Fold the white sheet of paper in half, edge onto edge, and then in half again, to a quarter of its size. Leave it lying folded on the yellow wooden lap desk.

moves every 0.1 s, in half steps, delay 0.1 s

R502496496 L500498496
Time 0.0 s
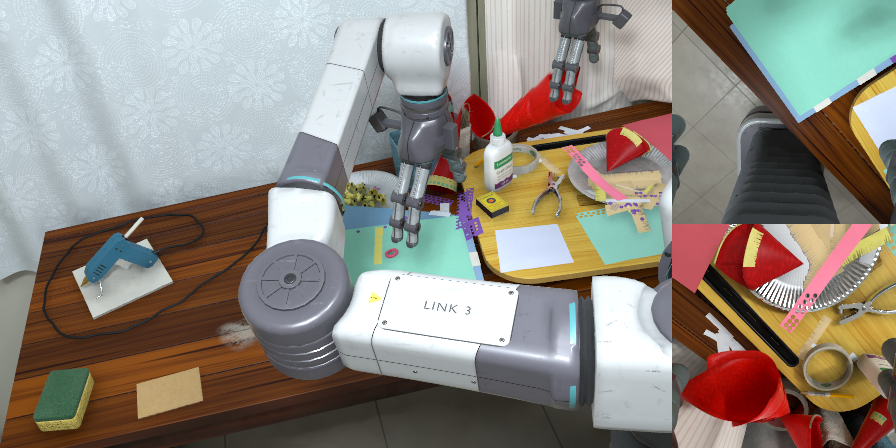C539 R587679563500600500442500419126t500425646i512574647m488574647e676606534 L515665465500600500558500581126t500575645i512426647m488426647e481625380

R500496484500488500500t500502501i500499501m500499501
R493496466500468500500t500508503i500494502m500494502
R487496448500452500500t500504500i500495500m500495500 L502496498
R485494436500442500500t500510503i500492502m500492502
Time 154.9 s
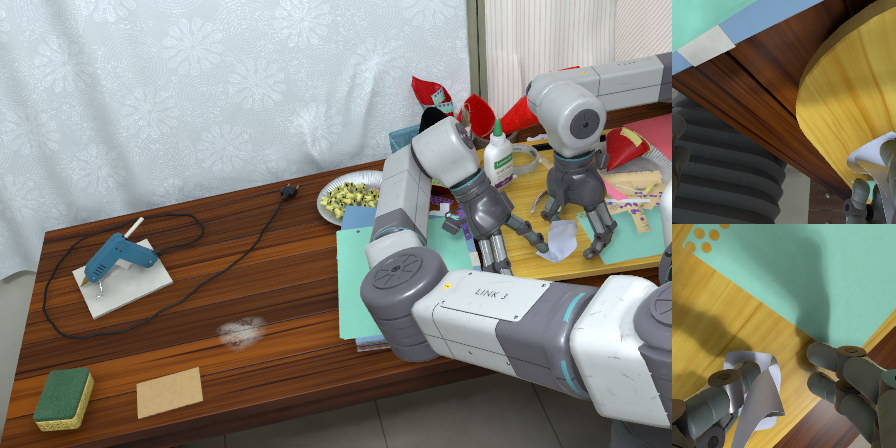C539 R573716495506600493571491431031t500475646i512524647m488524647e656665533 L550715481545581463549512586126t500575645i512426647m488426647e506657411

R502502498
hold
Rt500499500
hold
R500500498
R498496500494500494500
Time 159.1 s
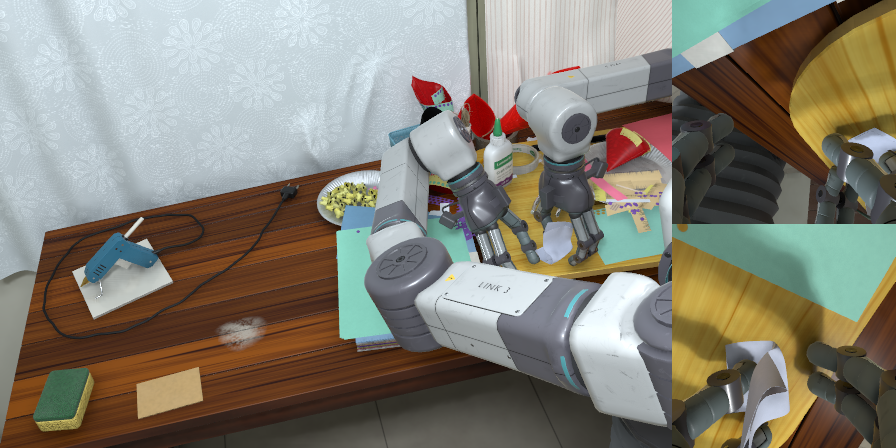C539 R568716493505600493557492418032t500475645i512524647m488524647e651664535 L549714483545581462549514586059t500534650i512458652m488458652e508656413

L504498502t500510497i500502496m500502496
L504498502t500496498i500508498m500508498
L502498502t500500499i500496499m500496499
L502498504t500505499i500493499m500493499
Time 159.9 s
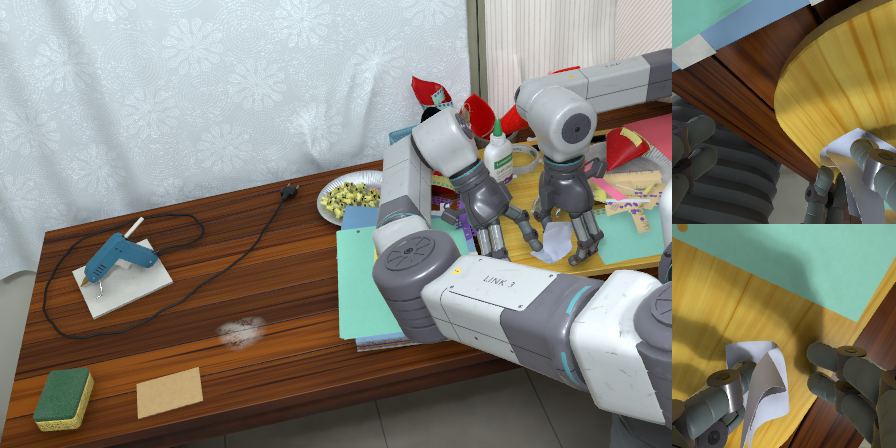C539 R568716493505600493557492418032t500475645i512524647m488524647e651664535 L550715486545581462549514586091t500554645i512446646m488446646e510656415

L508498502t500492501i500505501m500505501
L506500502t500499500i500503500m500503500
L506500500t500499500i500505500m500505500
Rt500497501 L506500500t500500499i500505500m500505500
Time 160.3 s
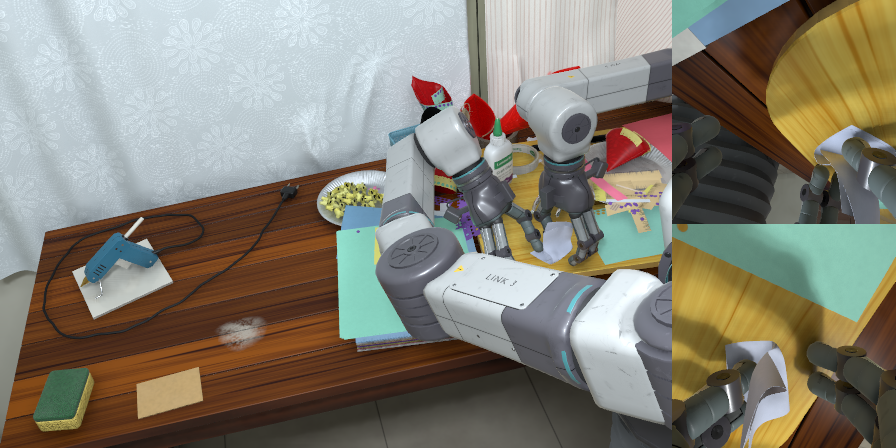C539 R568716493505600493557492418032t500475645i512524647m488524647e651664535 L551715486545581462549514586082t500548646i512450647m488450647e511656416

L506498500t500498500i500505500m500505500
L506498500t500498500i500505500m500505500
L508500500t500497500i500504500m500504500
L508500500t500497500
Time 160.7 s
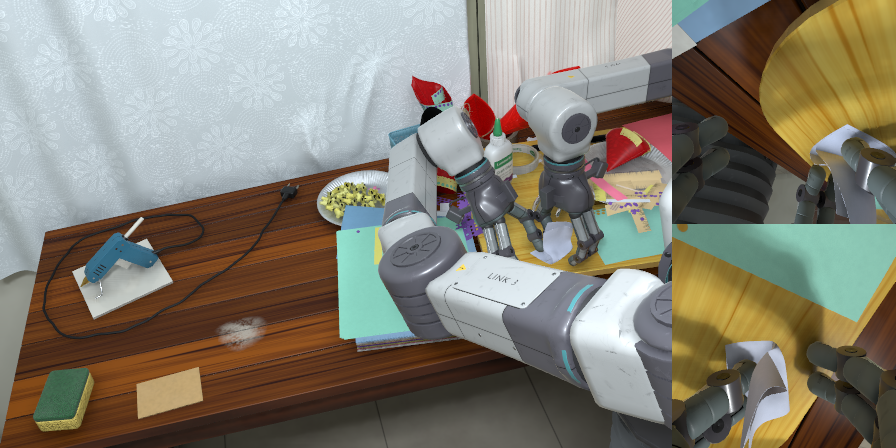C539 R568716493505600493557492418032t500475645i512524647m488524647e651664535 L552715487545581462549514586076t500548645i512455647m488455647e512656417

L506500498t500497500
L504502498t500495500i500506500m500506500
L502502498t500488499i500511499m500511499
L502504498t500499500i500499500m500499500
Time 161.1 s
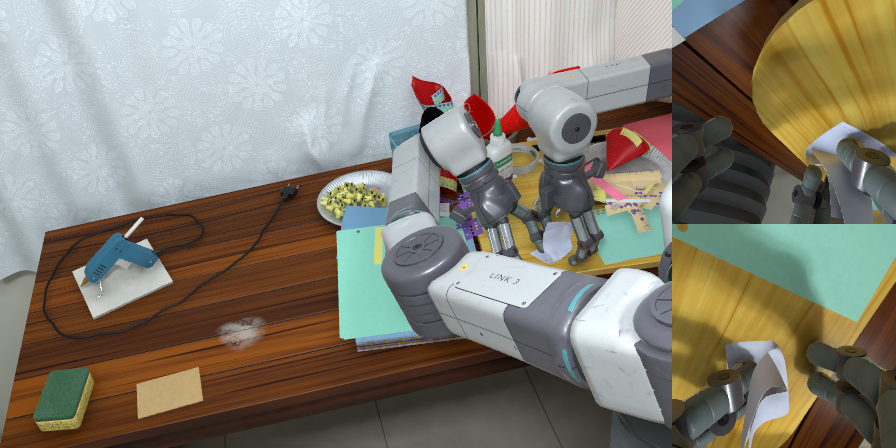C539 R568716493505600493557492418032t500475645i512524647m488524647e651664535 L553716487545581462549513586069t500545645i512458647m488458647e513656417

L502504496
Lt500506501
Lt500506501
Lt500507501
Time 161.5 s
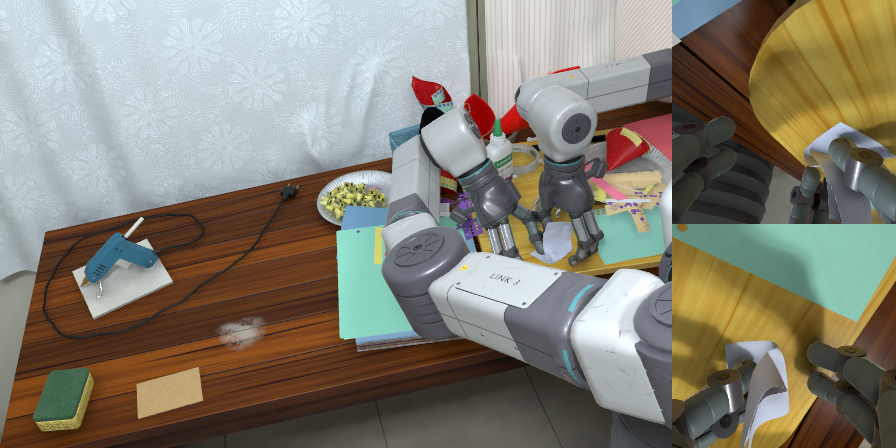C539 R568716493504600493557492418032t500475645i512524647m488524647e651664535 L553716487545581462549513586064t500540645i512458647m488458647e513656417

Lt500507501
Lt500508501
R502498498500500500500 Lt500509501
R504494498
R504492496502500500500t500498500 L502504496498500502500t500509501
R506490492t500501500 Lt500509500
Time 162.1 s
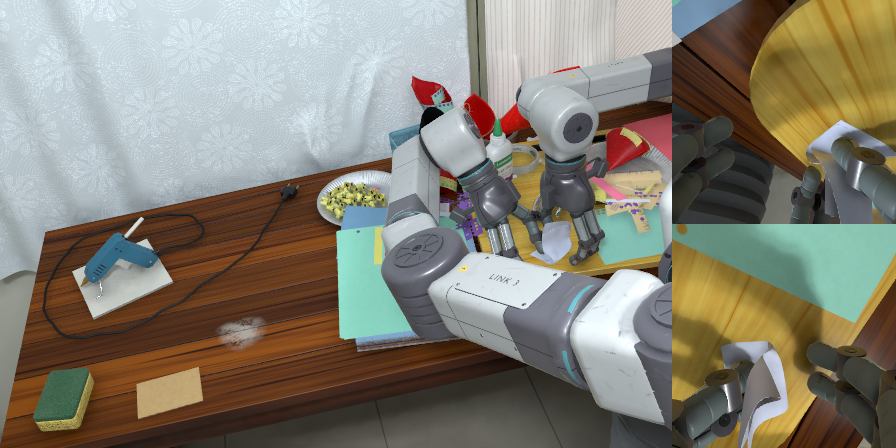C539 R569716493504600493556492418034t500472646i512524647m488524647e651663535 L553716487545581462549513586067t500542646i512458647m488458647e513656417

R506490490498500500500t500502499 Lt500509500
R506490490496500498500 Lt500509500
R506492490496500496500t500502500
R506494490t500501500 Lt500508500
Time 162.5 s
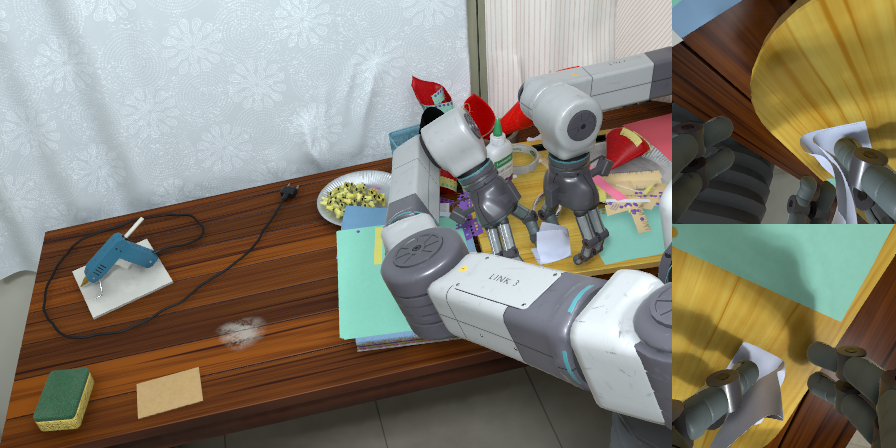C539 R570714491505600492556491418032t500474645i512524647m488524647e651663535 L553716487545581462549513586069t500543646i512458647m488458647e512656417

R506496490496500498500
R508498490496500498500 Lt500508500
R506498494498500498500
R502498496
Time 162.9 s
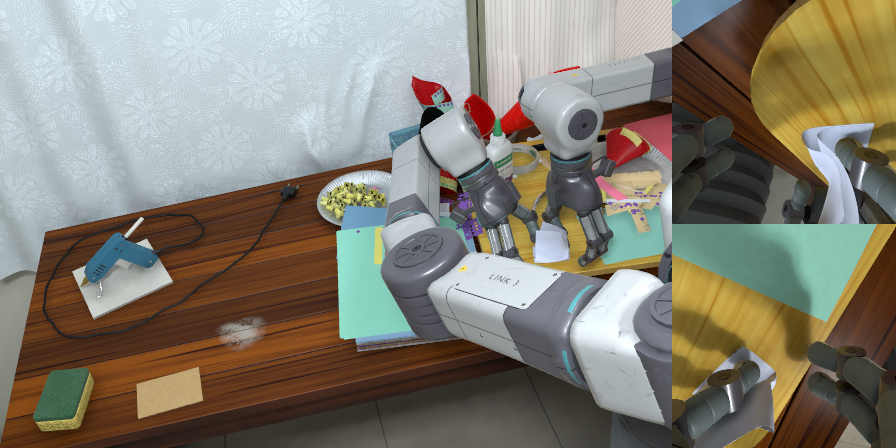C539 R571714489507599490556488418032t500475646i512524647m488524647e652663535 L553716487545581462549513586070t500544645i512458647m488458647e512656417

hold
hold
R502496506496506498500t500502500i500498500m500498500
R504492516492514496500t500504499i500497499m500497499
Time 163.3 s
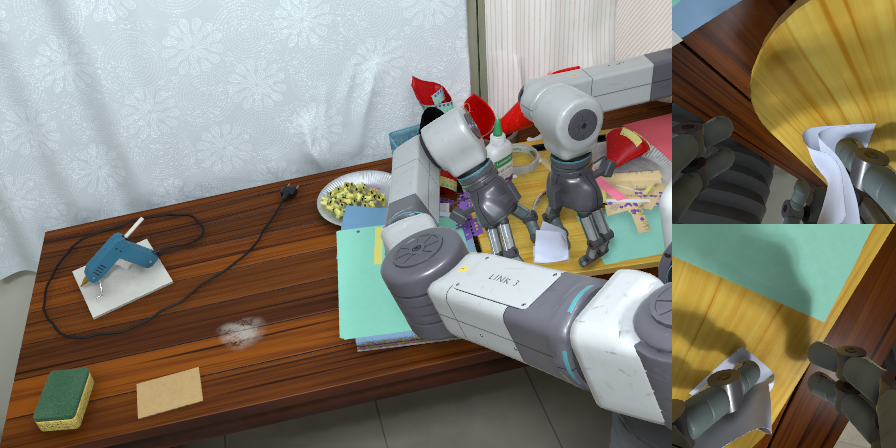C539 R571714489507599489556487418032t500475646i512524647m488524647e651663535 L553716487545581462549513586070t500544645i512458647m488458647e512656417

R504492520488522494500t500502500i500498500m500498500
R504492522484526492500t500505500i500495500m500495500
R500494520484528492500 Lt500506500
R498496516484528494500t500505500i500495500m500495500
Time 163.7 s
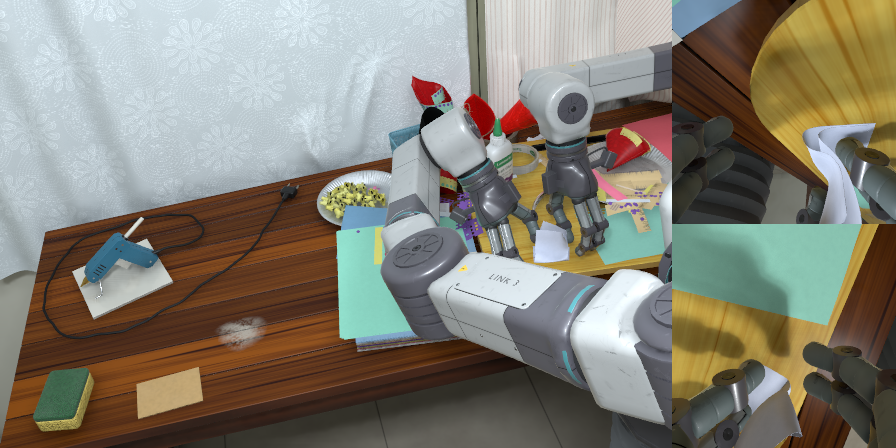C539 R572713494509597478540476412023t500479645i512520647m488520646e655661535 L553716487545581462549513586070t500544645i512458647m488458647e512656417

R496496514484530496500t500501500i500499500m500499500
R496496514484530496500t500503499i500498499m500498499
R496498512482530496500t500503500i500497500m500497500
R494498512482530496500t500503500i500498500m500498500
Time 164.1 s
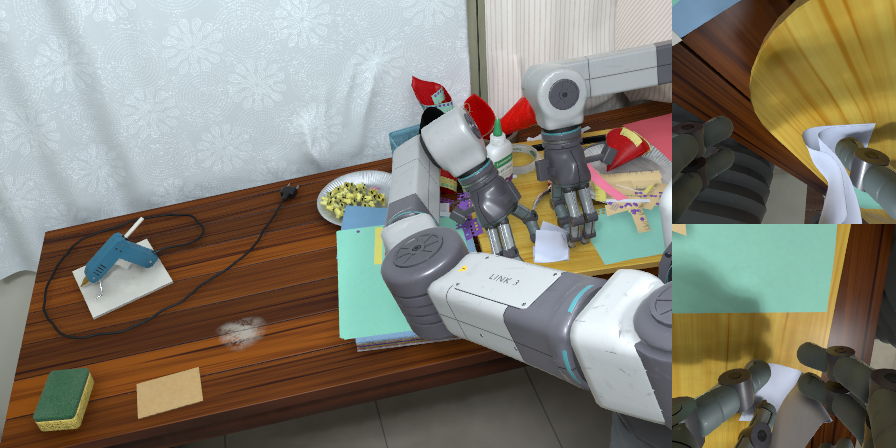C539 R571713497506593464519464409016t500483645i512517646m488516646e659660535 L553716487545581462549513586070t500544645i512458647m488458647e512656417

R494498508484528498500t500500501
R494498506484530498500t500501500
R494500504482530500500t500503499i500498500m500498500
R494500504482530500500t500501500i500501500m500501500
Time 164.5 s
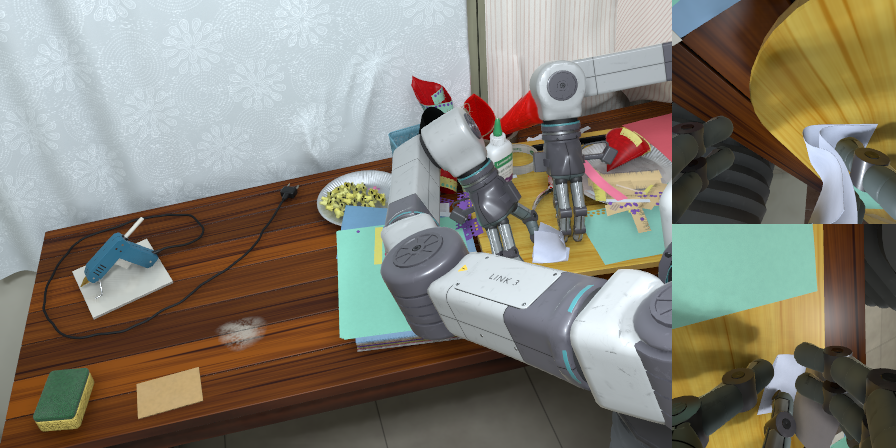C539 R569713499498588452498452412013t500485645i512515646m488515646e664658534 L553716487545581462549513586070t500544645i512458647m488458647e512656417

R494500502484528502500t500503499i500498499m500498499 Lt500505501
R492502500484528502500t500500501i500499500m500499500
R492502500486524502500t500501500
R496500500490518502500t500501499i500499500m500499500
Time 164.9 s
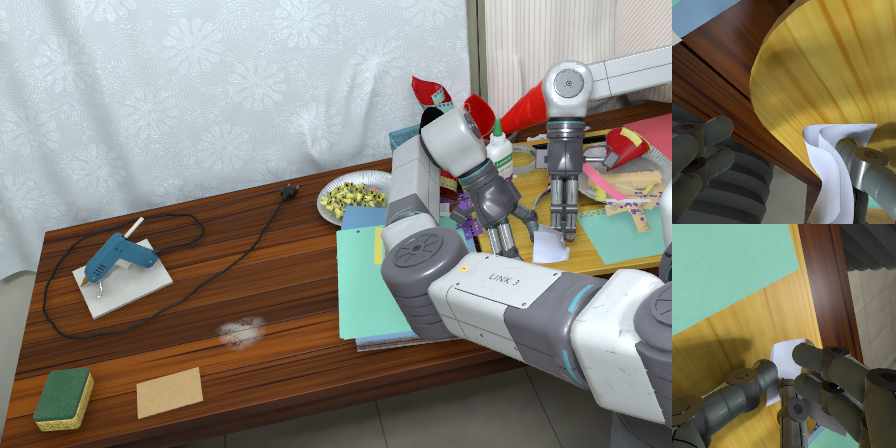C539 R567713499486581443481441422010t500487645i512514646m488514646e669656533 L553716487545581462549513586070t500544646i512458647m488458647e512656417

Rt500499500i500499500m500499500 Lt500505500
hold
R500496498500500500500t500499501
Lt500504500
R500498498500502500500
R500502492494514502500
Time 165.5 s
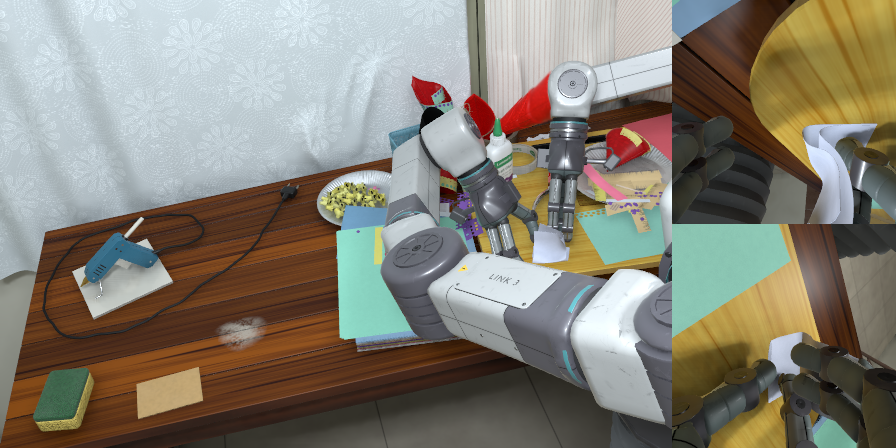C539 R567713499482579441477438425009t500486645i512513646m488513646e671655533 L553716487545581462549513586070t500544645i512458647m488458647e512656417

R498504488490524504500
R498504486490518504500
R496502484492508504500
R494502484494502502500 Lt500504501
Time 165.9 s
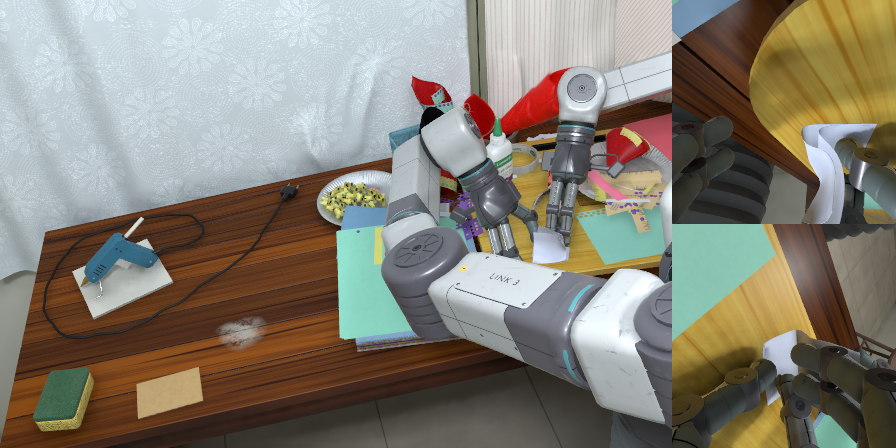C539 R566714498473575439470434432009t500486646i512513646m488513646e674653532 L554716487545581462549513586069t500544645i512458647m488458647e512656417

R494502486
R496502490500500500500 Lt500503501
R498502494 Lt500503500
R500502496
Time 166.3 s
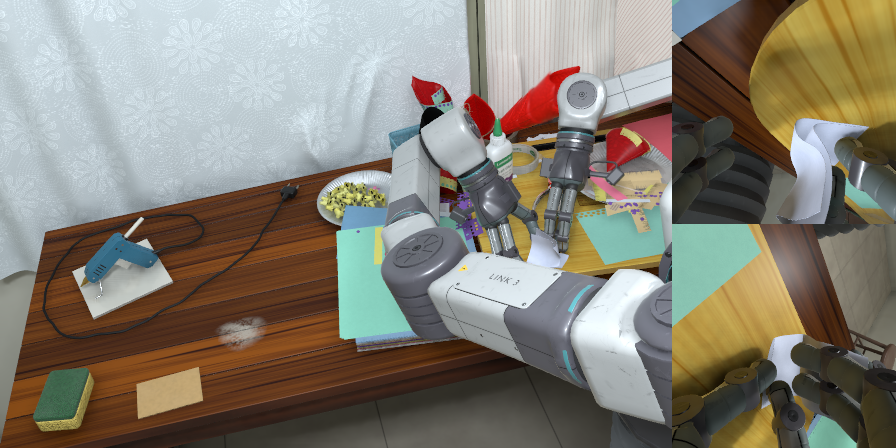C539 R565715495472573438470432434009t500486646i512513646m488513646e674655531 L553716487545581462549513586069t500544646i512458647m488458647e512656417

hold
hold
Rt500499500
Rt500498500 L500504498
L498498500
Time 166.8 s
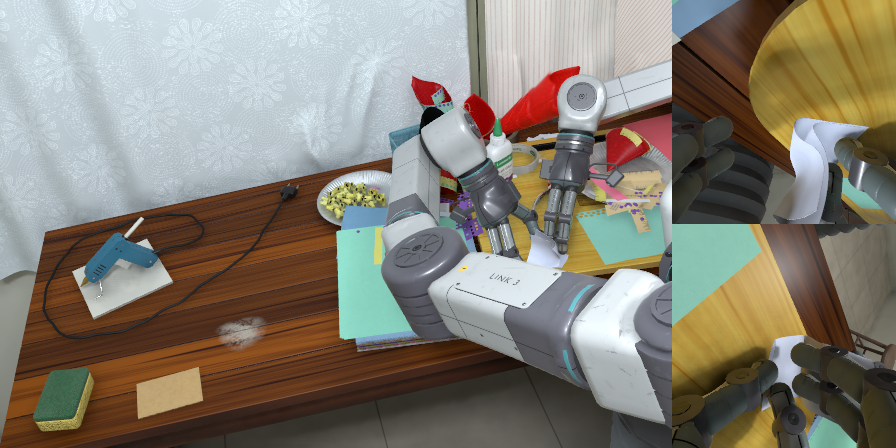C539 R565716495472573438470432434008t500487645i512513646m488513646e674655531 L554716487545581462549513586069t500543645i512458647m488458647e512656417

Rt500498501 L496490504
L488484510
L482478514t500499500
Rt500497501 L474478516t500498500
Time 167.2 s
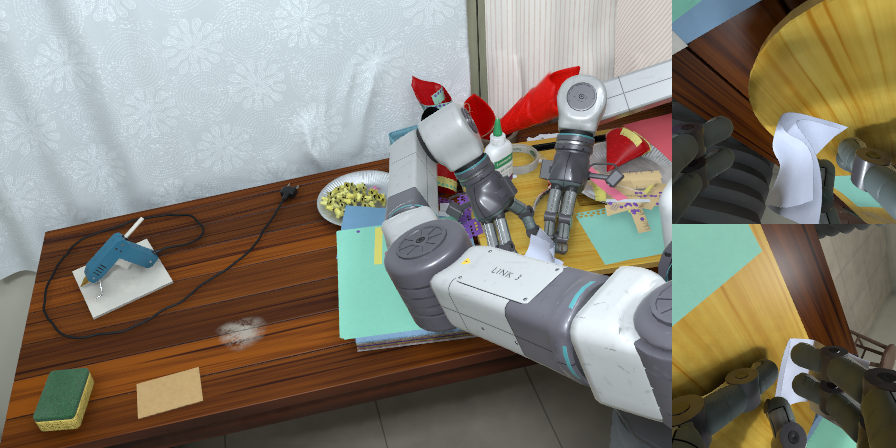C539 R565716495472573438470432434008t500487645i512513646m488513646e674655531 L552714490545581462549514586072t500546646i512458647m488458647e514655419

L468480521
Rt500497501 L464484523t500498500
L470488519t500499500
L482492508
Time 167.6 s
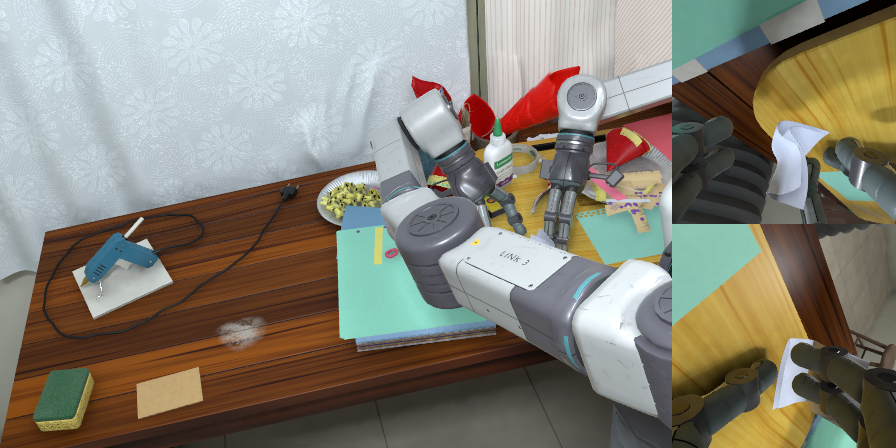C539 R565716495472573438470432434009t500487645i512513646m488513646e674655531 L545711495545581461549514586070t500544646i512458647m488458647e517651423

hold
Rt500496502
hold
L500498496t500497500i500503500m500503500
R502496498500504500500 L496498494
